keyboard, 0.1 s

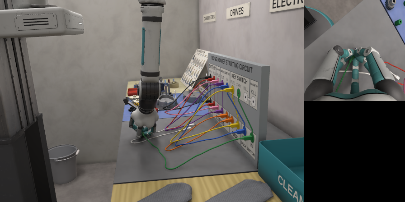R -63 394 1023, -17 82 55, 98 18 4, 10, tips 0 -13 144, 10 -3 143, 7 9 143, -5 13 145, -13 -8 145. Base. Camera 416, -2 25 97, 100 6 0

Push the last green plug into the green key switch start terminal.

> r8 w1 x3 index -1 0 -1 ring 1 -1 -1 little 1 1 -2
